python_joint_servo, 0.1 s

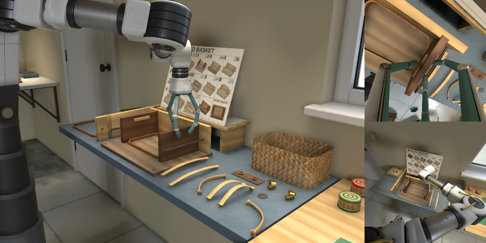R joints 77 63 -95 116 76 -79 149, 501 -319 111, 0 -2 -100, -8 -100 2, 47, tips 0 -30 200, 26 15 199, -25 15 199. Torso joints 447. Base. Camera -317 -1084 483, 70 65 -28, 68 -73 0
arm.servo_j([1.348, 1.103, -1.666, 2.023, 1.325, -1.371, 2.607])
arm.gripper.move(0.047)
arm.move_thumb(0.000, -0.030, 0.200)
arm.move_index(0.026, 0.015, 0.199)
arm.move_middle(-0.025, 0.015, 0.199)
torso.move(0.447)
base.move(0.000, 0.000, 0.000)

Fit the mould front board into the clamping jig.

arm.servo_j([1.403, 1.102, -1.629, 2.057, 1.382, -1.440, 2.513])
arm.gripper.move(0.051)
arm.move_thumb(0.000, -0.032, 0.200)
arm.move_index(0.028, 0.016, 0.199)
arm.move_middle(-0.028, 0.016, 0.199)
